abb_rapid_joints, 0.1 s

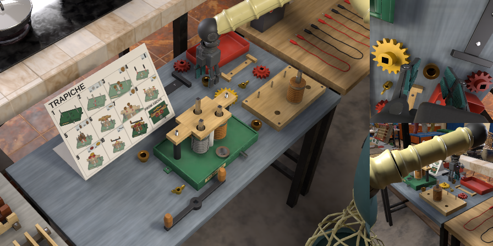R joints 108 23 55 83 -69 -65 -32, 852 -79 22, 0 1 -100, 99 -14 0, 60. Torso joints 581. Base. Camera 43 1128 1407, 40 -52 -75, -80 -61 0
MoveAbsJ [107.8,23.4,55.0,83.5,-68.5,-65.0,-31.7], vmax, fine, tool0;
g_MoveTo 60.1;
Set_torso [581.3];
Set_base [0.0,0.0,0.0];

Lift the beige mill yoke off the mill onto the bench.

MoveAbsJ [110.5,24.1,54.9,85.9,-67.4,-65.8,-30.7], vmax, fine, tool0;
